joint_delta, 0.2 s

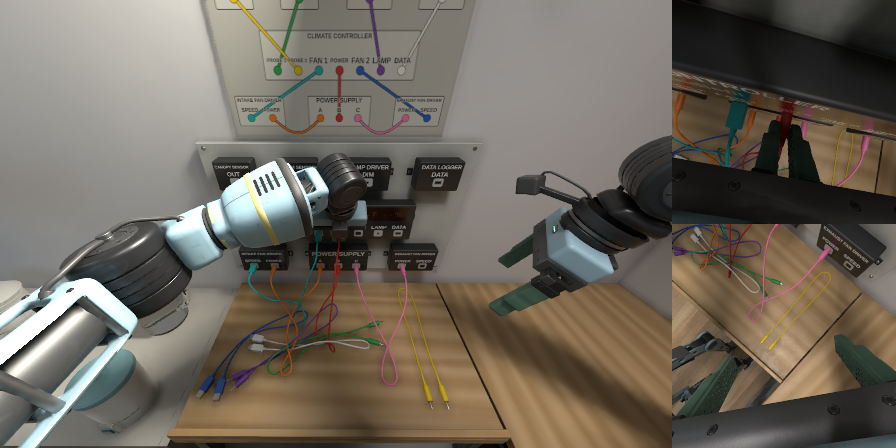R joints 106 68 -61 123 100 -90 2, 427 -271 306, 22 29 -93, 80 -60 0, 110. L joints 109 6 -77 72 59 -90 64, 629 -6 244, 45 0 -89, 1 -100 0, 11. Torso joints 447. Base. Head 0 34. Camera 178 1 581, 83 0 -55, 0 -100 0

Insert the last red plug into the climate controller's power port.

R498498499495498500497500 L501493501474497512483494 B500500500 E500500
